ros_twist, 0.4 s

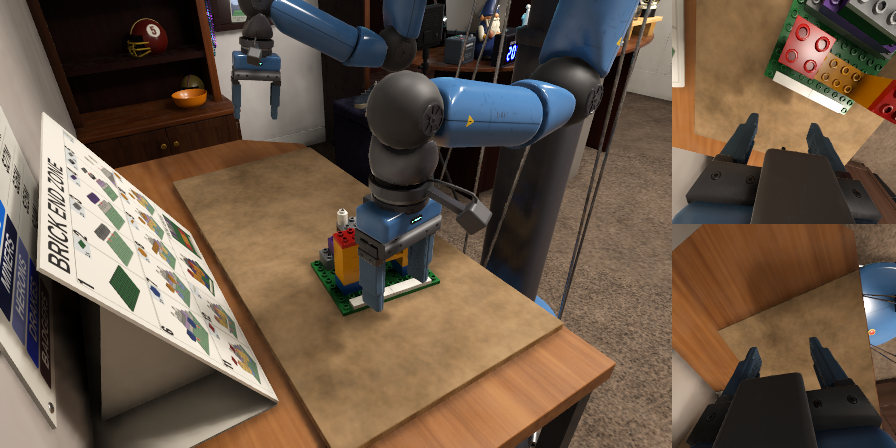R 459 -303 144, 15 -3 -99, -96 24 -15, 70. L 506 271 82, 0 0 -100, -99 -15 0, 70. Base. Camera 776 605 446, -41 -74 -54, -86 51 -4

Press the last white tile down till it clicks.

right_twist: {linear: {x: 0.000, y: 0.000, z: 0.000}, angular: {x: 0.00, y: 0.00, z: 0.00}}
right_gripper: {position: 0.070}
left_twist: {linear: {x: -0.009, y: 0.126, z: 0.065}, angular: {x: 0.01, y: 0.01, z: 0.68}}
left_gripper: {position: 0.070}
cmd_vel: {linear: {x: -0.001, y: 0.000}, angular: {z: 0.000}}
